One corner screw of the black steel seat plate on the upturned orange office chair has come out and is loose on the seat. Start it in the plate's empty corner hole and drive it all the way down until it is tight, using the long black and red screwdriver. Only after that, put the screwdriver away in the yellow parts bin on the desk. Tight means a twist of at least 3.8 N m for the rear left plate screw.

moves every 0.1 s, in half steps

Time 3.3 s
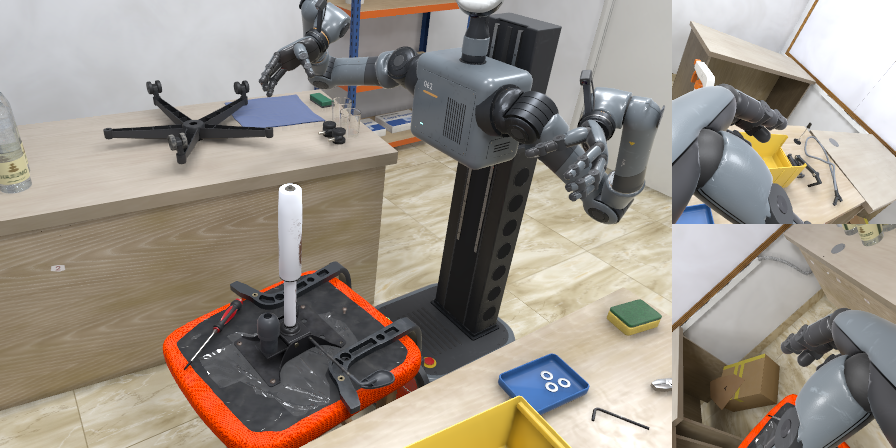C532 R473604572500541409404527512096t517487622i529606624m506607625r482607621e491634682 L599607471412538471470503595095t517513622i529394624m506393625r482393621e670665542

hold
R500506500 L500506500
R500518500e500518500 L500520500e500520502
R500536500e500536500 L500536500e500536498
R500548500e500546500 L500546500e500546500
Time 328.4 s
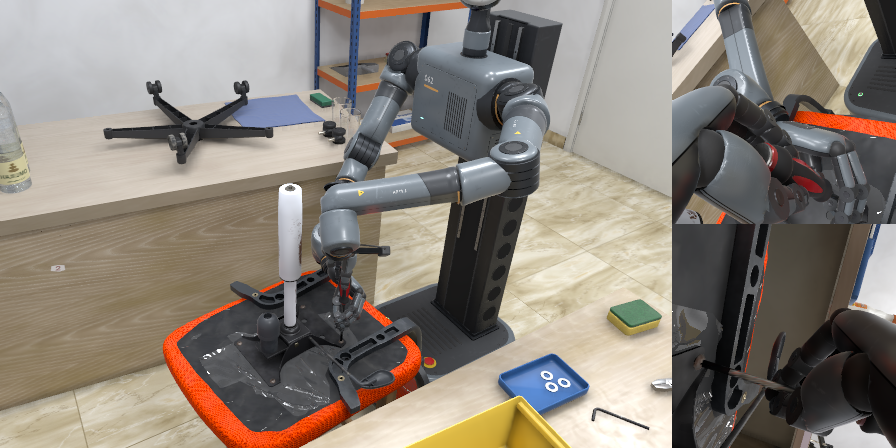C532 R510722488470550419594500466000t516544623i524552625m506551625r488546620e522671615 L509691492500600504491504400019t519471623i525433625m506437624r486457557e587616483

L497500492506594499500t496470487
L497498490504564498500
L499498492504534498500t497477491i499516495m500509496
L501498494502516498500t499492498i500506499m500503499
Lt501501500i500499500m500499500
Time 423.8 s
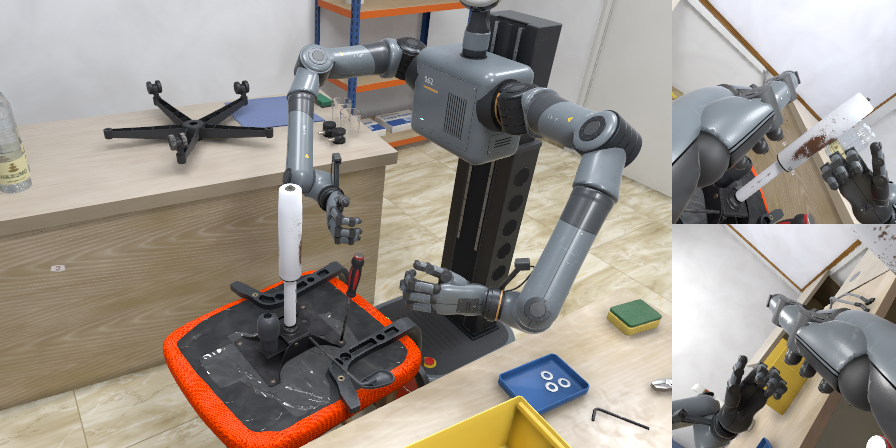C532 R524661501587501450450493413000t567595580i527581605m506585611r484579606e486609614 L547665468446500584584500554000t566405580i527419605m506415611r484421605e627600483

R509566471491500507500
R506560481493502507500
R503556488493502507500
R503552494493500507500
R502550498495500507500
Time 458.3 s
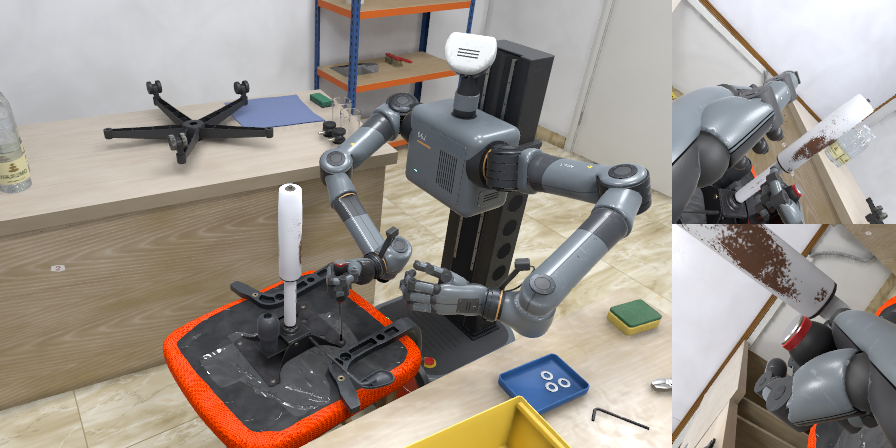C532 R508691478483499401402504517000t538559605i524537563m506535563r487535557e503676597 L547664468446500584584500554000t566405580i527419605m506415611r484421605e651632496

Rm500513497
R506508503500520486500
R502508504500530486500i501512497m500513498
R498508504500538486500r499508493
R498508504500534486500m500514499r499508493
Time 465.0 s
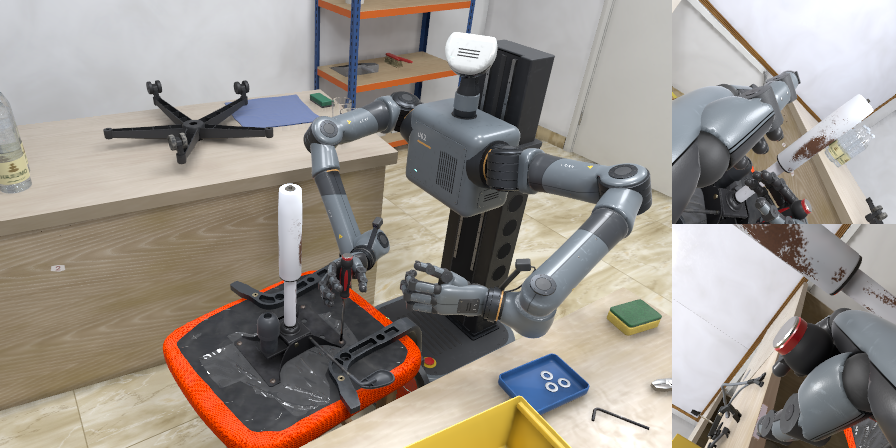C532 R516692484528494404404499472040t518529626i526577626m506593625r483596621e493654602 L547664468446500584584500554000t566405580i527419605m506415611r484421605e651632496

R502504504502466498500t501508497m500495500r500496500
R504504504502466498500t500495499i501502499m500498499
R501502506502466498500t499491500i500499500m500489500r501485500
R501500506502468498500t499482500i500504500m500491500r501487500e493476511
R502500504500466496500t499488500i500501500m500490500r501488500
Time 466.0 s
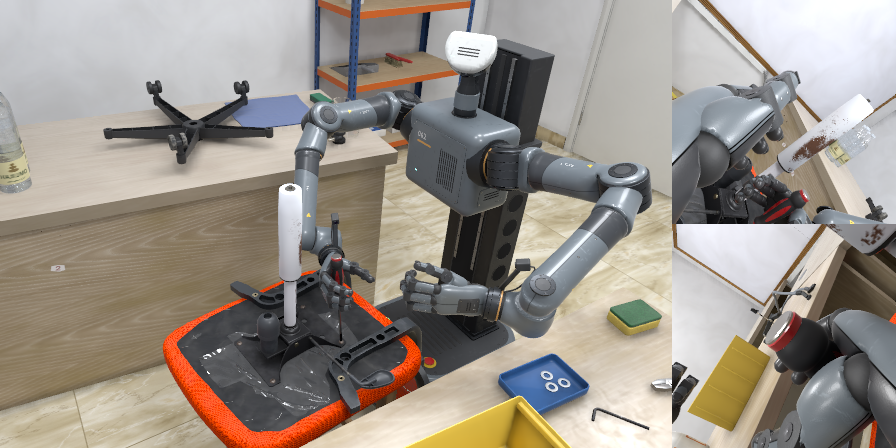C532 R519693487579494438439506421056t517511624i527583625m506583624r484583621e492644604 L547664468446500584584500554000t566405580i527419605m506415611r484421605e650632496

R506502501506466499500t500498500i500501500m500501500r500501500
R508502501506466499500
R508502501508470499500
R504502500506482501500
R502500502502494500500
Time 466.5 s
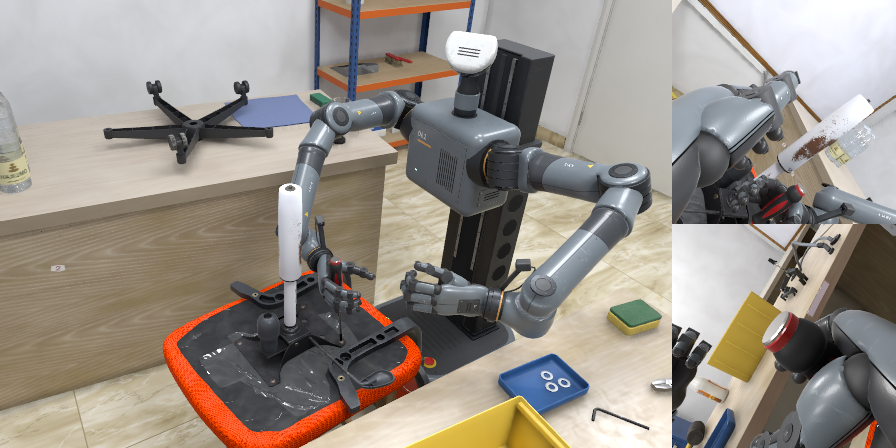C532 R521694488591497458459511409058t517509624i527584625m506584624r484584621e498641596 L547664468446500584584500554000t566405580i527419605m506415611r484421605e650632496

hold
R500498500
hold
R504500496t500498500i500502500m500503500r500502500
R518502484498500502500
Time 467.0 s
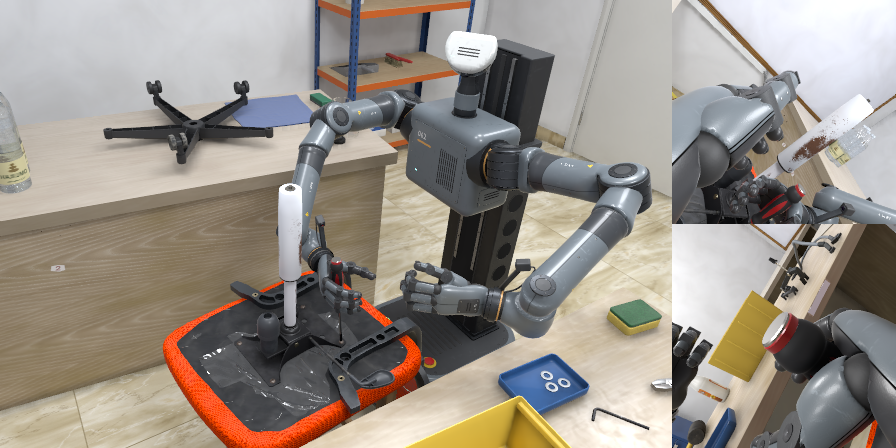C532 R522694487591497459459511409060t517509624i527584625m506585624r484585621e498641596 L547664468446500584584500554000t566405580i527419605m506415611r484421605e650632496

R530502471495500505500i500502500m500502500
R524504467499500508500e512518487 L500500500
R511506471505500511500e509510491
R502504482e505508495
R498500496504500502500e500500498
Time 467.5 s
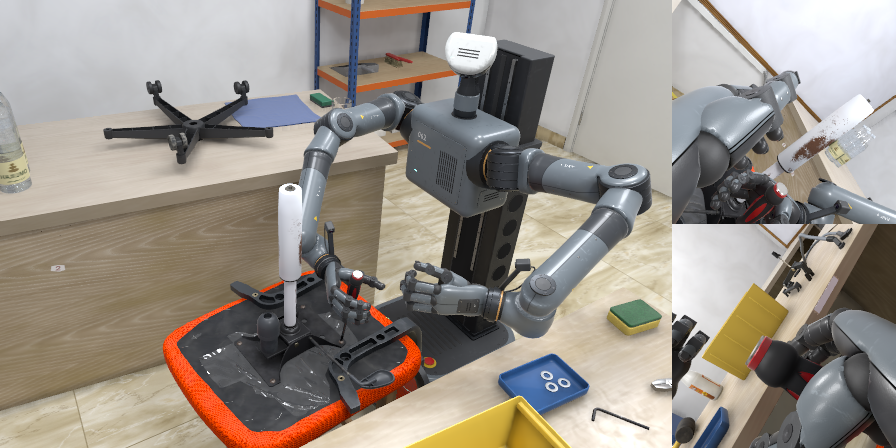C532 R526696481591503459459509409062t517508624i527586625m506586624r484586621e501644593 L547664468446500584584500554000t566405580i527419605m506415611r484421605e651632496

R493500511504500498500e491494511
R487496525502500496500e484488518
R486496537498500496500
R485494541496500496500
R491496527496500498500
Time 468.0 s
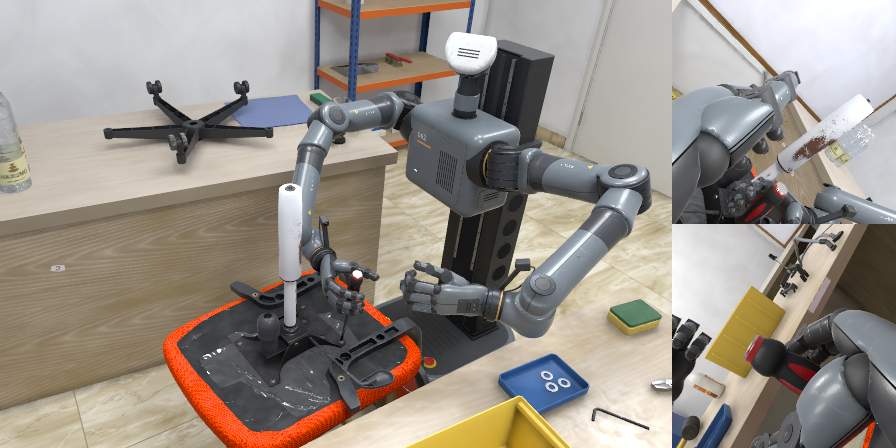C532 R523695488591500459459511409062t517508624i527586625m506586624r484586621e497642598 L547664468446500584584500554000t566405580i527419605m506415611r484421605e651632496

hold
hold
hold
R508502497501500506500
R517506494505500513500
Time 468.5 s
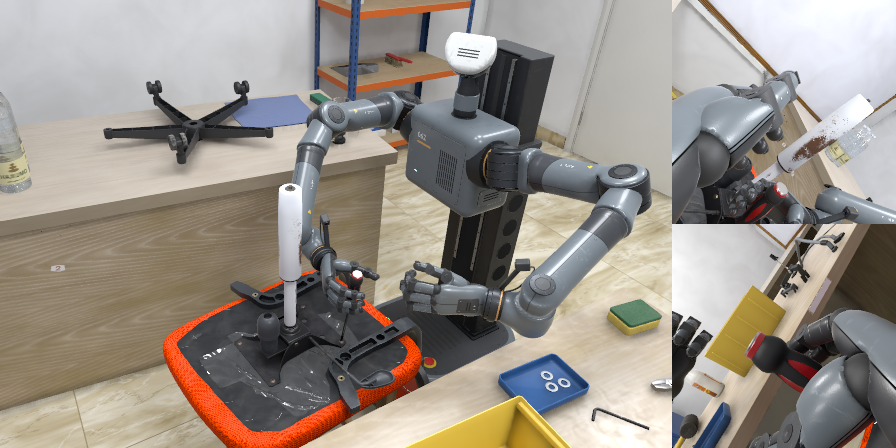C532 R524695488591503459459510409062t517508624i527586625m506586624r484586621e496642599 L547664468446500584584500554000t566405580i527419605m506415611r484421605e651632496

R523506493504500515500
R523506491504498515500
R523506491506498515500
R521506492505500513500
R515502496503500508500
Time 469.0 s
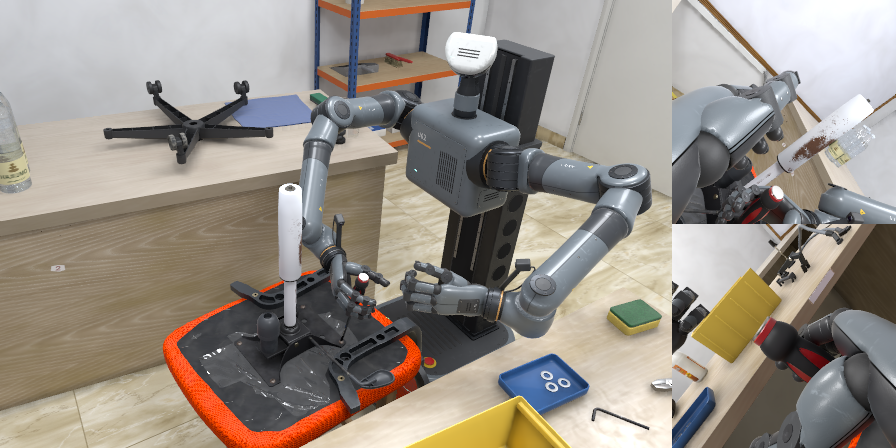C532 R530698486590516460459508409062t517508624i527586625m506586624r484586621e499637596 L547664468446500584584500554000t566405580i527419605m506415611r484421605e651632496

hold
hold
hold
R506502499500500504500
R512504499501500508500
R510504499
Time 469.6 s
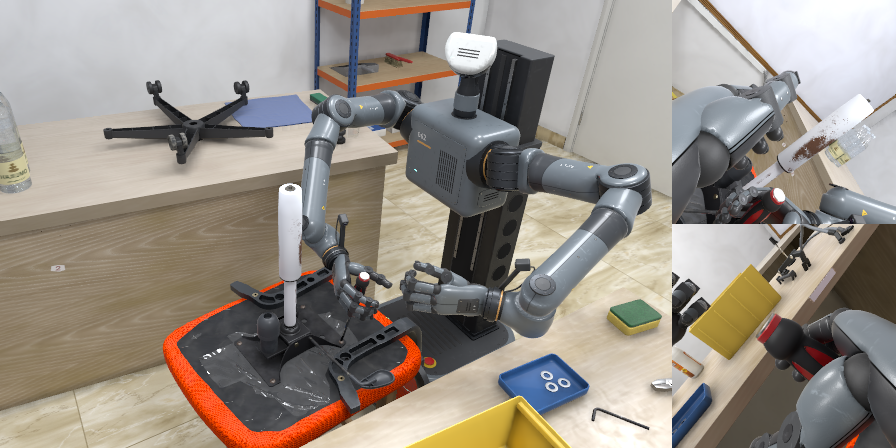C532 R531698486590520460458507409062t517508624i527586625m506586624r484586621e500636596 L547664468446500584584500554000t566405580i527419605m506415611r484421605e651632496

hold
hold
hold
Ri500501500
Rt516506501i501510499m500504501r500501500
Rt543530494i502523495m500518501r499511500
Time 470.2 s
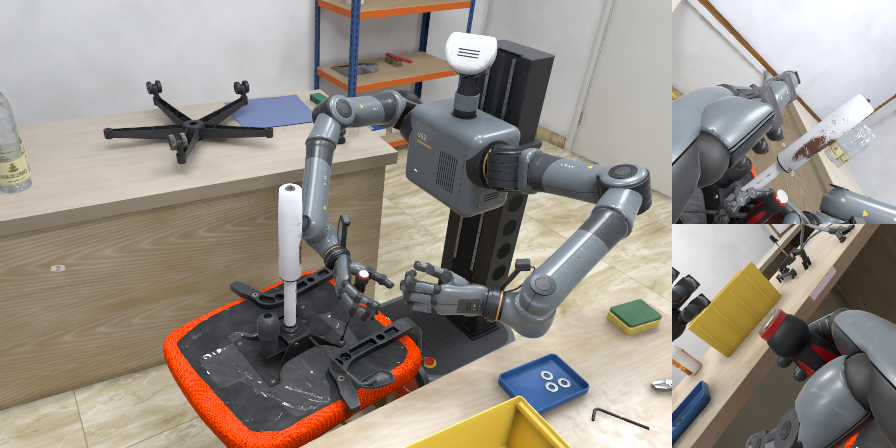C532 R531698486590520460458507409063t526510624i528591625m506588625r484587621e500636596 L547664468446500584584500554000t566405580i527419605m506415611r484421605e651632496

Rt555555478i504541484m500542495r497531495
Rt538572461i505543477m500551485r495548483
Rt501569456m500541482r496540481
Rt485545470m500521486r498522486
Rt479527484m500506495r499510492
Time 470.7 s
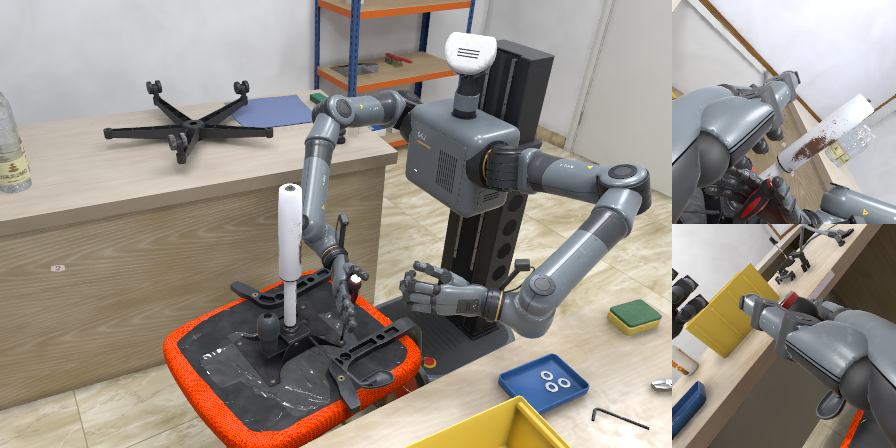C532 R529699486589523460458505409049t584580583i534644594m506646608r479638603e500636596 L546665468446500584584500554000t566405580i527419605m506415611r484421605e651632496

Rt480518494i498482515m500498501
Rt477511503i493429523m500458518r502476514
Rt471500512i491400493m500409501r507422513
Rt462490515i493416458m500402458r509400475
Rt463494507i497457453m500439441r505428446
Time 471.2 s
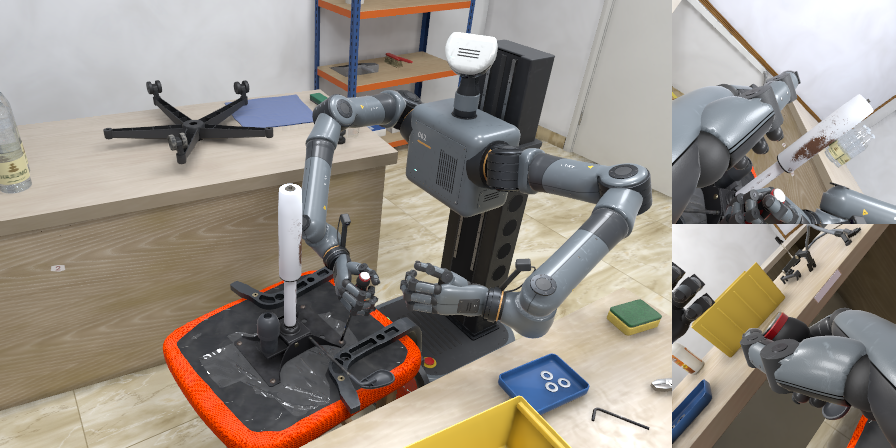C532 R532698486590521461460505409000t558566603i525546584m506545594r487548600e500636595 L547664468446500584584500554000t566405580i527419605m506415611r484421605e651632496

Rt473498502i500490473r501472446
Rt486498499i500499487m500500483
R500504502t496497501i500501491m500502490r500500489 L498500500
R500504504502500498500t497499500i500502491r500500492 L498500500
Ri501503490m500504491r500501492
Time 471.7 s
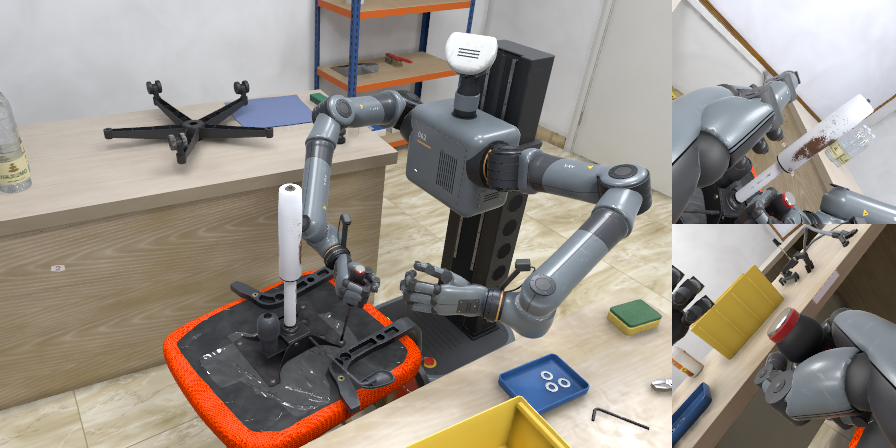C532 R531698485589521460458505409000t540563603i524539571m506537570r487537564e500636596 L547664468446500584584500554000t566405580i527419605m506415611r484421605e651632496

Rt498501499m500504491r500501492
Ri501504490m500505490r500501491
Ri501504489
R496502504499498492500t498502499i501505489m500506490
R485498506490498483500i501505489
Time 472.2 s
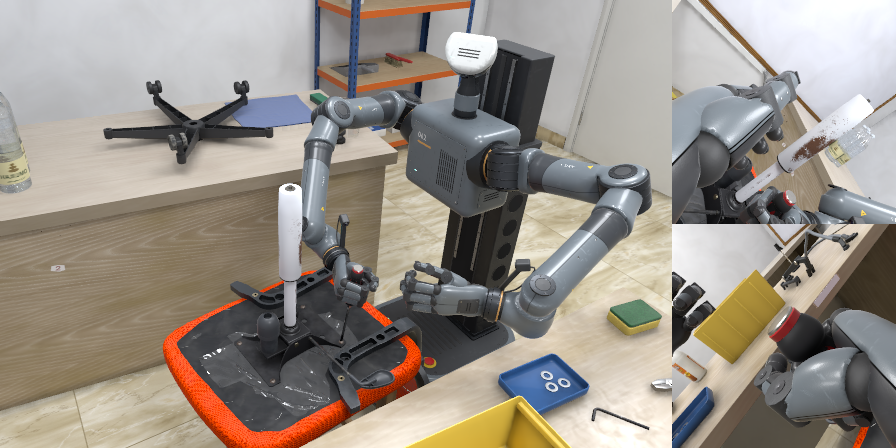C532 R530697485590516459458503409000t540562603i524538569m506537568r487537562e499638596 L547664468446500584584500554000t566405580i527419605m506415611r484421605e651632496

R478494514486498478500i501506488m500507490r500502492
R471494521484498478500m500508490
R480498518488498482500r500503493
Rm500509491 L500500500
R500506504498496496500
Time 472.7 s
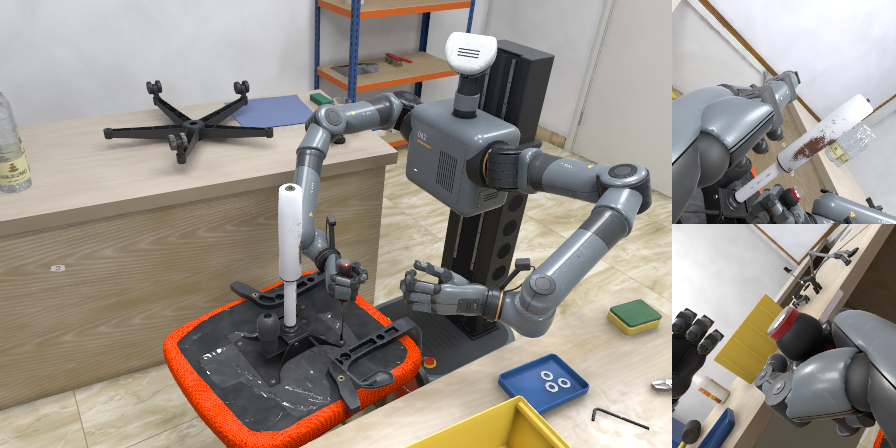C532 R526694488590501457457499410000t540562603i524538569m506537567r487536560e495645600 L547664468446500584584500554000t566405580i527419605m506415611r484421605e651632496

Rr500504494
R500506502
R498506498503508494500m500510491
R495506491505522493500i501506488r499505494
R493506489505532493500m500510492
R493506489507536493500
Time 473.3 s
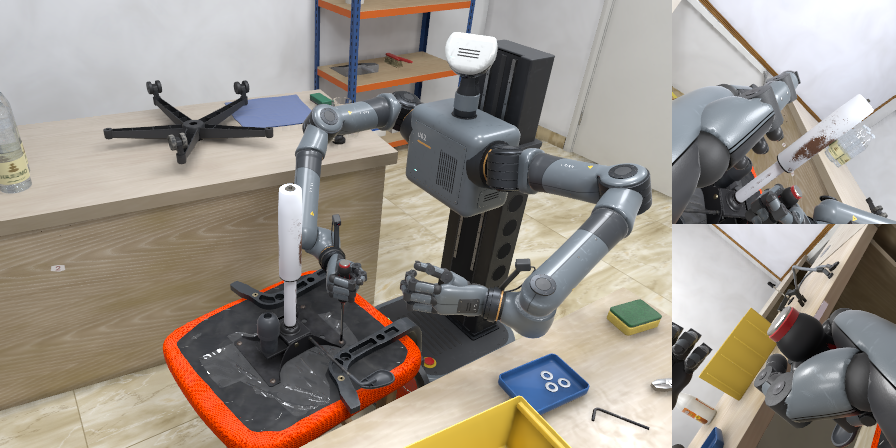C532 R524694486583501445445502417000t540562603i524538568m506536566r487537559e492647604 L547664468446500584584500554000t566405580i527419605m506415611r484421605e651632496

R491506489507536491500i501506489e478548536
R493506491507536489500e485554528
R493506491508538487500r499505494e489554523 Le502502500
R493506491508538487500m500511494
R491508493508540485500t498503499
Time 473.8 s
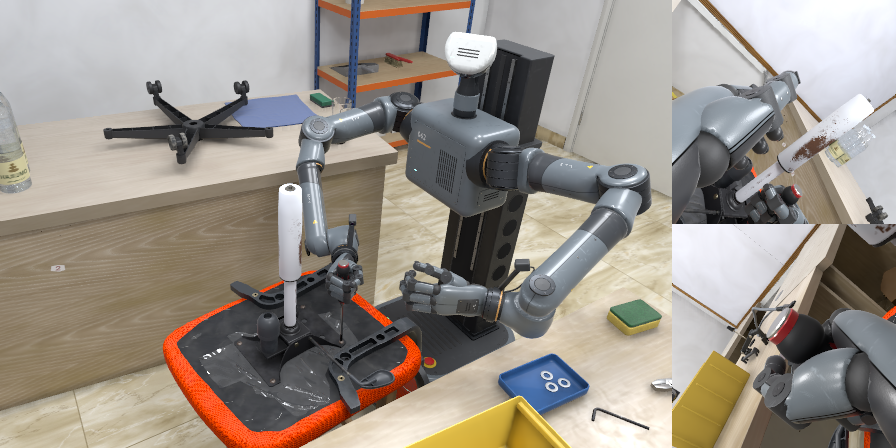C532 R522694482564500423424507436000t540560604i524537566m506536564r487537558e488658610 L547665468446500584584500554000t566405580i527419605m506415611r484421605e651633496

R489508493508544483500t498503499m500512496
R492510497508536485500t498503499
R498510500m500513498
R500510502506518487500t498504498i501509494m500513499r500505497
Rm500514500
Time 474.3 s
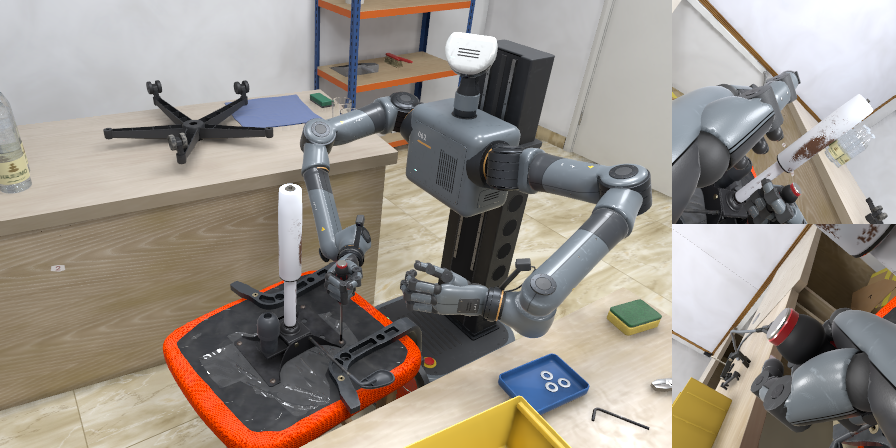C532 R519694480550501413414510450000t540557605i524535564m506535562r487537557e489659608 L547664468446500584584500554000t566405580i527419605m506415611r484421605e651632496

hold
R504508502i501510495 L500500500
R500508500504526486500m500514500
R496508500504540482500i501510496m500514501
R498510500506538485500m500515501
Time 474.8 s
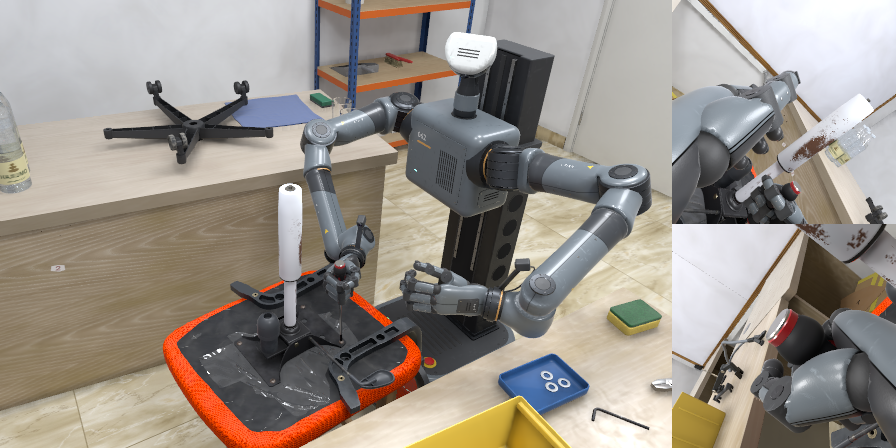C532 R517694479543500409410513458000t540557605i524535564m506535562r487538558e490659607 L547664468446500584584500554000t566405580i527419605m506415611r484421605e651633496

R504510502506528487500m500515502r500504497
Ri501511497
Rm500516503r500503497
Ri501512498
R506508501504530486500
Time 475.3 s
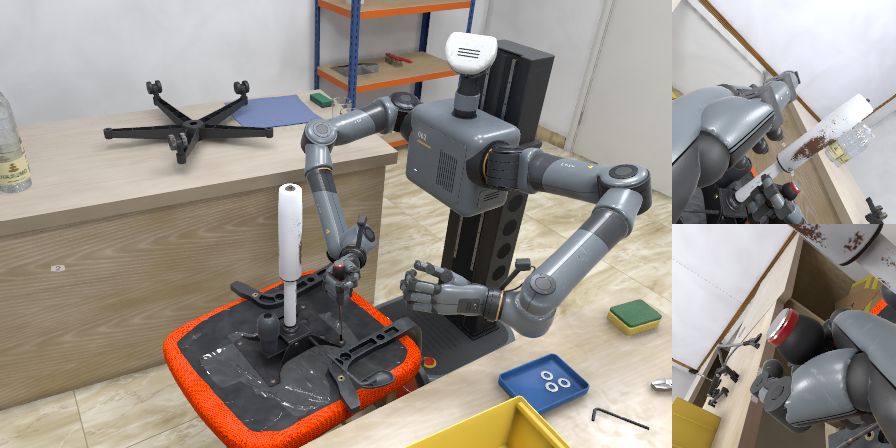C532 R516694479541501409410514459000t540557605i524535565m506535562r487538559e490658607 L547664468446500584584500554000t566405580i527419605m506415611r484421605e651633496

R500508500504542484500i501512498m500516504
R500508500504542484500i501511496m500517504r500502496
Rm500517505
Ri501511496m500518506
R504508504t498504499
Ri501511497 L500500500
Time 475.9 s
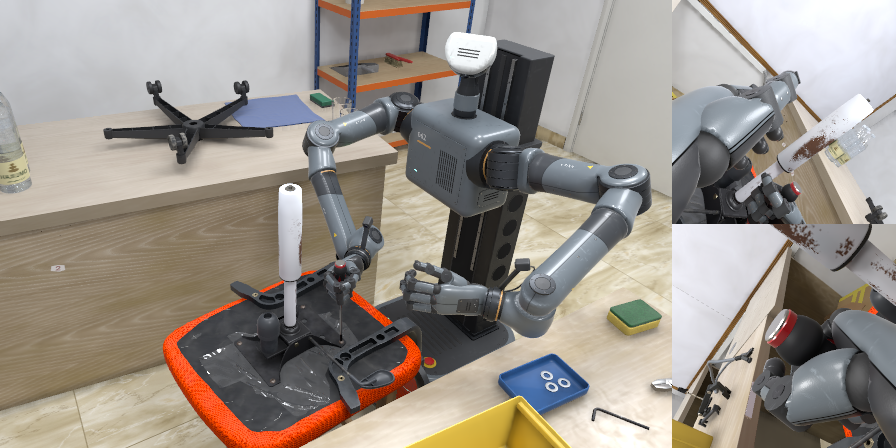C532 R515694479532500405406514468000t539558605i524537567m506535561r487538558e491659605 L547664468446500584584500554000t566405580i527419605m506415611r484421605e651633496

R500508502504530484500m500519506
R498510502504540482500m500519507r500501496
R498510502504540482500i501511496
Rm500516500
Rm500514498
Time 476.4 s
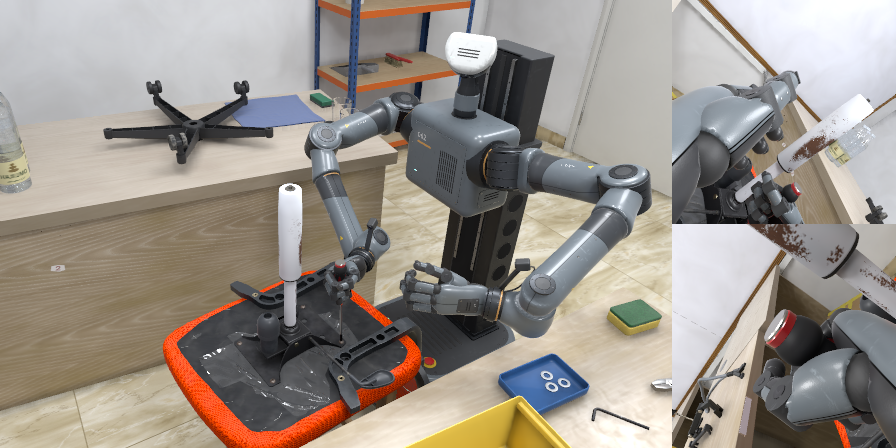C532 R514694478522499403403514478000t539558605i524537568m506540570r487538558e493660603 L547664468446500584584500554000t566405580i527419605m506415611r484421605e651633496

hold
Rm500513497
R506512503505522493500i501511496m500513496r500500496
R506514503507524505500t499504498m500511497
R502516502511526511500m500510497r500500495
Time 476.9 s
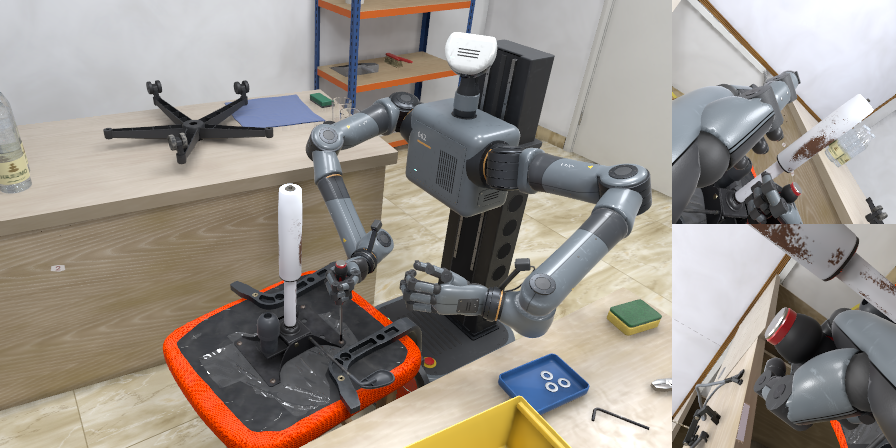C532 R514694478518501402402509482000t538559605i524538568m506540570r487538560e495660601 L547664468446500584584500554000t566405580i527419605m506415611r484421605e651633496

R496518504510528515500
R494518503509524511500t499504498m500510497
R491516505507518505500m500510496r500501495 L498500500
R487516507 L496500500
Rm500510496
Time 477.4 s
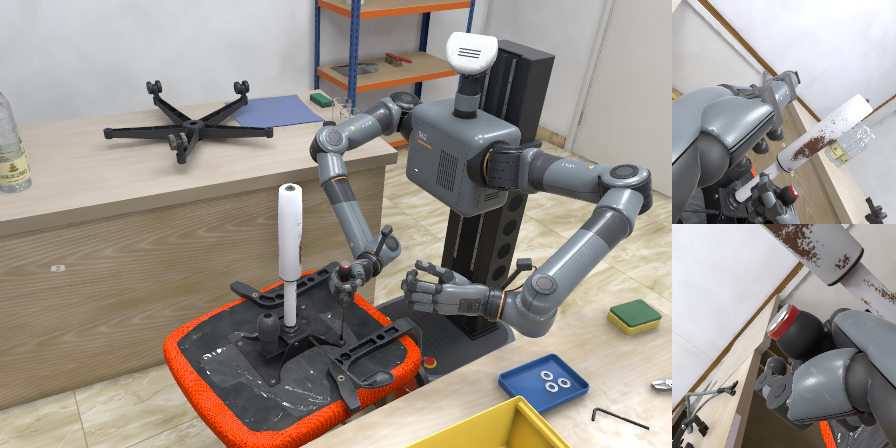C532 R515695477511504401401500489000t538560604i524538567m506539569r487537559e497660597 L547664468446500584584500554000t566405580i527419605m506415611r484421605e651632496

L496502500
R489516507508520501500m500510497r500502495
R485518506512528501500
R487518507512526503500m500510496
R491518507510520503500
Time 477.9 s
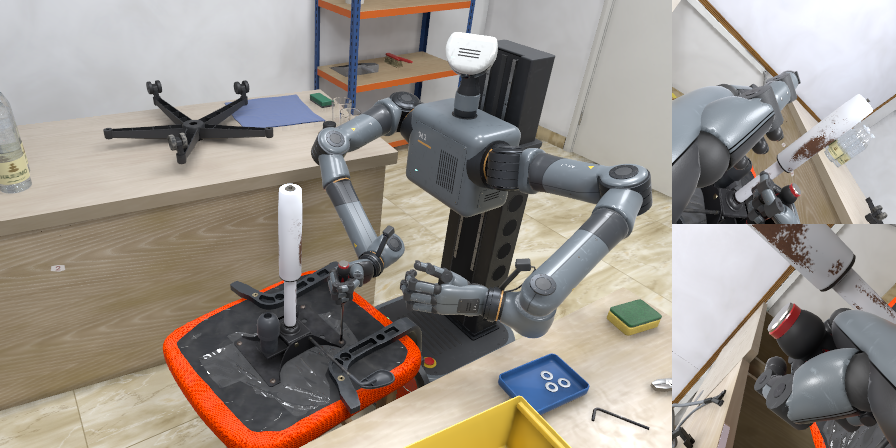C532 R513695477503507400400501497000t538560605i524538567m506538568r487537559e498660596 L547664468446500584584500554000t566405580i527419605m506415611r484421605e651632496

Rm500510496r500503495
Ri501510497
Rm500510496
R489518509508520501500
R485518508510530501500m500509495
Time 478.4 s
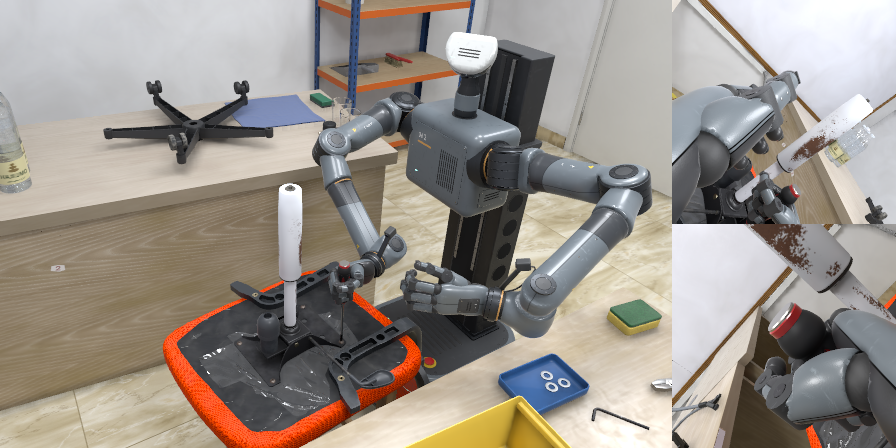C532 R513695477501508400400501499000t538560605i524538566m506538568r487537559e499661596 L547664468446500584584500554000t566405580i527419605m506415611r484421605e651633496

R485518508510530501500
hold
Rt499504498r500504496
hold
hold
R493514507504508502500
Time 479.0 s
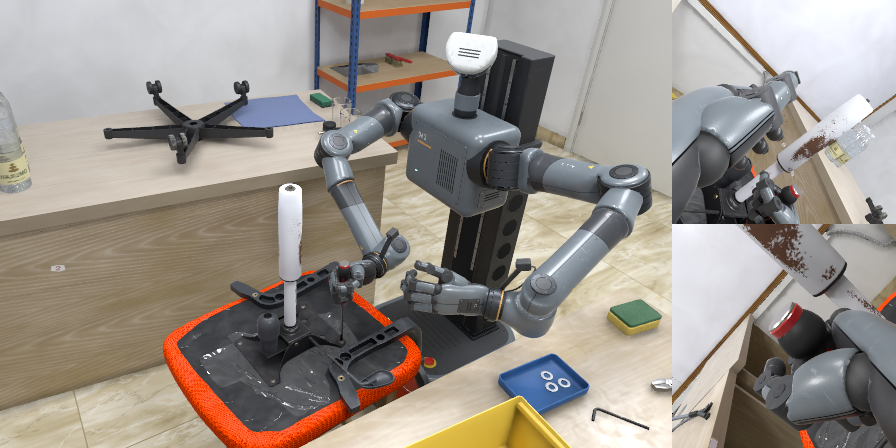C532 R512695477495509401400502505000t539559605i524537566m506537566r487537558e500662594 L547664468446500584584500554000t566405580i527419605m506415611r484421605e651633496

R497510508500498504500m500510497
R501508508496492504500i501511498
R503506506494488503500i501511498
R505504507494484501500
R505502505492482501500t498504498r500504496
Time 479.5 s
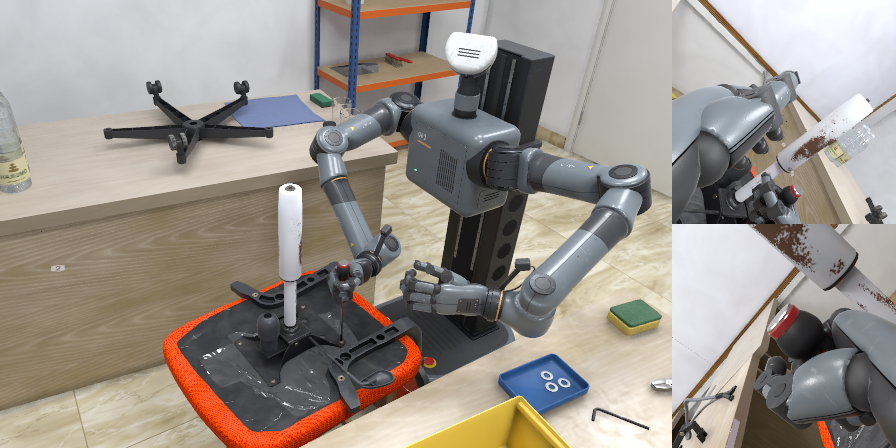C532 R514694478511503401401501489000t538561604i524539568m506538569r487537559e497660598 L547664468446500584584500554000t566405580i527419605m506415611r484421605e651633496

R504502504492488501500 L498500500
R502504502496496502500t499503498 L500500500
R502504500r500504495
hold
Rt499503498m500508493
